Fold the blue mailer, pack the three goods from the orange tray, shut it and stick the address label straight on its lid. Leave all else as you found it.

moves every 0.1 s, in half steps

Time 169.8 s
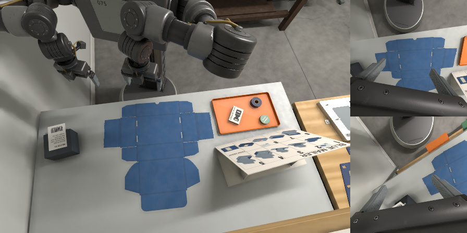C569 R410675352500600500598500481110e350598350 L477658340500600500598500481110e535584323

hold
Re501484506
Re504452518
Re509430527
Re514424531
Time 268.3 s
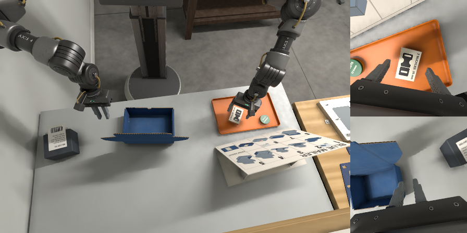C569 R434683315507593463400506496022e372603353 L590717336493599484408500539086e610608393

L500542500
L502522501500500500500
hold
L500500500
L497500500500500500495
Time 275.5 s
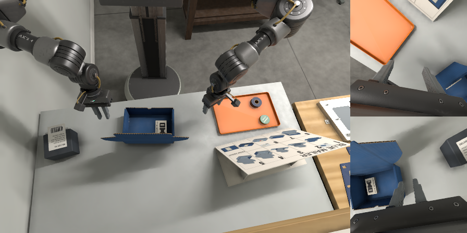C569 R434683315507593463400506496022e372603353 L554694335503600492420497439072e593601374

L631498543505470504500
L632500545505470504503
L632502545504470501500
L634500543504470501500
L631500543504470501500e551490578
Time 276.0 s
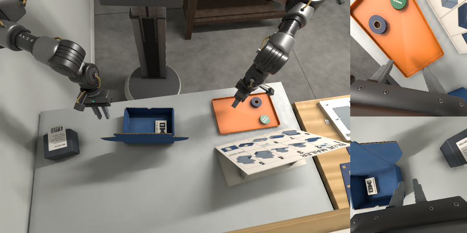C569 R434683315508593463400506496022e372603353 L587694346502600496439498421075e612601395

L631500543505470504503
L629500542505468504500
L628510544505466504500
L604540535503474500500
L576566526501486498500
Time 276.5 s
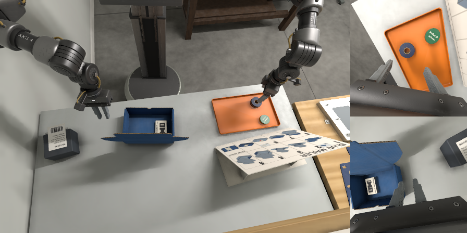C569 R434682315507593463400506496022e372602353 L618701357500600500461500408078e621603411

L540554513
hold
L498502499
hold
hold
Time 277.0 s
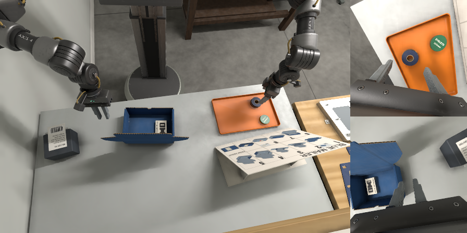C569 R434683315508593463400506496022e372602353 L620704358500600500461500408078e621604411

L500534497500500500503
L499566494
L499580494
L500570497500500500495
L500556500
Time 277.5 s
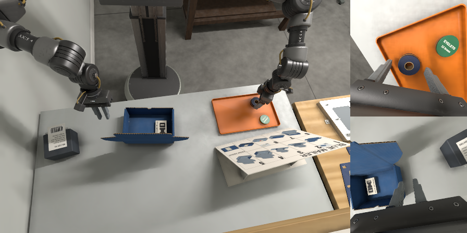C569 R434683314507593463400506496022e372602353 L620720357500600501461500408076e617613405

L499542502
L500522500
L500508500
hold
L500500500500500500495
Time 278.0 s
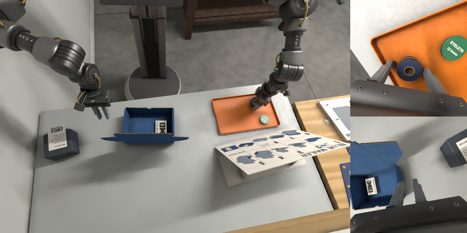C569 R434683315507593463400506496022e372602353 L620723357500600500461500408071e616615404

hold
L499498502500500500495
hold
L500500500500500500495
L500500500
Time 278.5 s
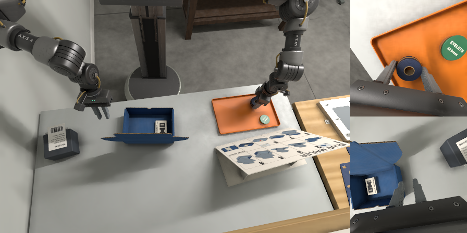C569 R434683315507593463400506496022e372602353 L620723357500600500461500408061e616615405

L500500500500500500495
hold
L500500500500500500495
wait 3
L500444500e513462513
L496392499
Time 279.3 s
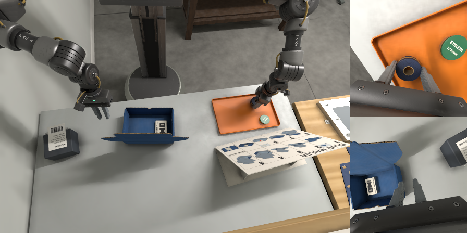C569 R434683314507593463400506496022e372602353 L620720357500600500461500408057e617612405

L482364496
L461374492
L425408480
L391448468
L371480461e469492435
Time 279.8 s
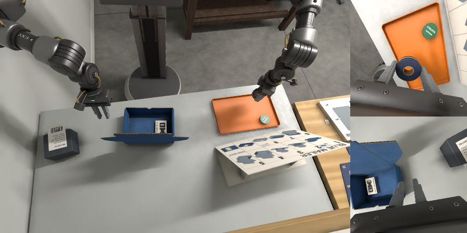C569 R434682315507593463400506496022e372602353 L604694352500600500461500408057e617601404

L365492458e459498425
L364498460e452500425
L363498462e445506421
L361500463e435508417
L363500462e425500414
